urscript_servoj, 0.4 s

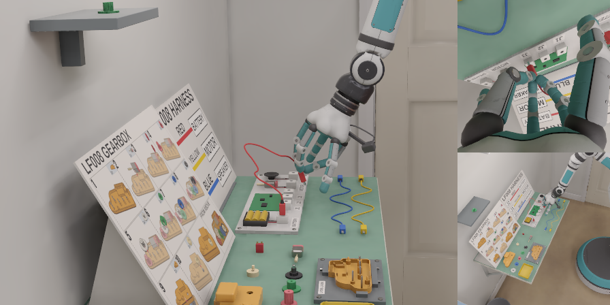R joints 10 50 112 7 -14 -12, 645 -113 80, 52 -12 -85, 85 -5 53, 4, tips 0 -7 144, 96 -31 141, 8 7 146, -8 8 145, -97 -31 141. Torso joints 778. Camera 1033 1455 521, -14 -96 -24, -99 15 -4
servoj([0.1808, 0.8668, 1.9475, 0.1141, -0.2363, -0.2128])
rq_move(249)
set_thumb([0.000, -0.007, 0.144])
set_index([0.096, -0.031, 0.141])
set_middle([0.008, 0.007, 0.146])
set_ring([-0.008, 0.008, 0.145])
set_little([-0.097, -0.031, 0.141])
set_torso([0.778])

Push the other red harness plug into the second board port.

servoj([0.0924, 0.9356, 1.9605, 0.2846, -0.5413, -0.0993])
rq_move(255)
set_thumb([0.000, -0.007, 0.143])
set_index([0.097, -0.031, 0.141])
set_middle([0.005, 0.006, 0.144])
set_ring([-0.005, 0.007, 0.143])
set_little([-0.096, -0.031, 0.142])
